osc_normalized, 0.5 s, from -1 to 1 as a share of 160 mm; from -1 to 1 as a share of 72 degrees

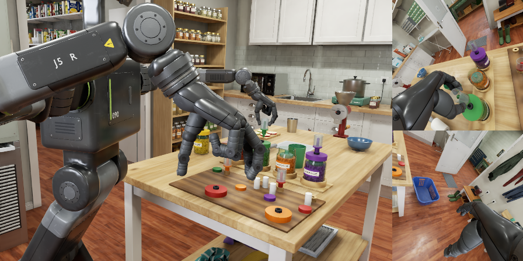R 415 -363 316, 0 0 -100, 97 26 0, 91, tips 15 -6 124, 24 100 125, 6 100 125, -10 41 66, -21 39 60. L 454 576 224, 0 -1 -100, -99 -16 0, 26, tips 16 -25 124, 24 -66 126, 6 -66 125, -10 -43 56, -22 -42 51. Base. Camera 497 -830 480, -24 95 -21, 97 25 3

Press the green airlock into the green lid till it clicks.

[0.000, 0.000, 0.000, 0.000, 0.000, 0.000, -0.90, 0.000, 0.000, 0.000, 0.000, 0.000, 0.000, 0.000, 0.000, 0.000, 0.000, 0.000, 0.000, 0.000, 0.000, 0.000, -0.045, 0.065, -0.018, -0.002, -0.001, 0.010, 0.76, 0.000, 0.000, 0.000, 0.000, 0.000, 0.000, 0.000, 0.000, 0.000, 0.000, 0.000, 0.000, 0.000, 0.000, 0.000, 0.000, 0.000, 0.000]
